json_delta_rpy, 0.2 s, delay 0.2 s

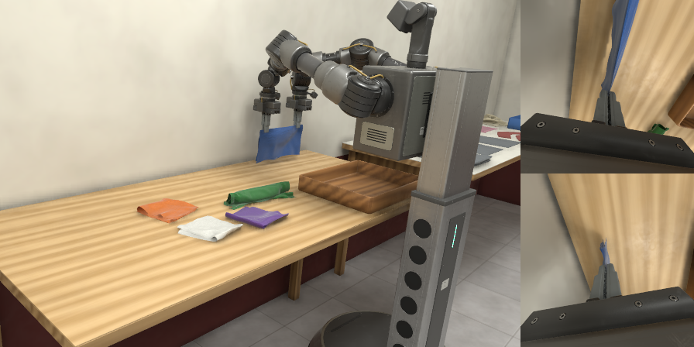R 654 -119 966, 0 0 -100, -100 -9 0, 2. L 637 90 966, 0 0 -100, -100 -9 0, 2. Base. Camera -769 1437 1346, 70 -66 -28, -67 -74 7

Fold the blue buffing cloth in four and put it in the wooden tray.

{"right": {"grip": 0.00}, "left": {"grip": 0.01}}
